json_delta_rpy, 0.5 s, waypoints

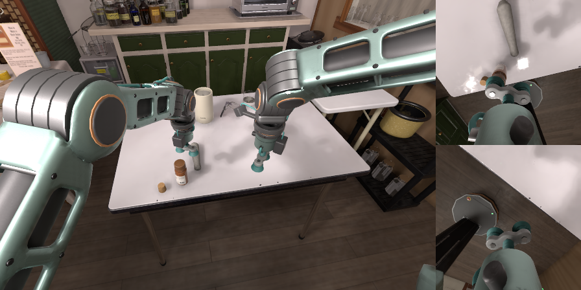R 483 -194 219, -2 2 -100, 77 -64 -2, 40. L 634 -1 144, 1 0 -100, -50 -87 -1, 40. Camera 131 -15 641, 71 -13 -69, -18 -98 0

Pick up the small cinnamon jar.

{"right": {"position": {"x": 0.1, "y": 0.1, "z": 0.0}}, "left": {"position": {"x": -22.3, "y": 9.1, "z": -38.7}, "grip": 0.00}}
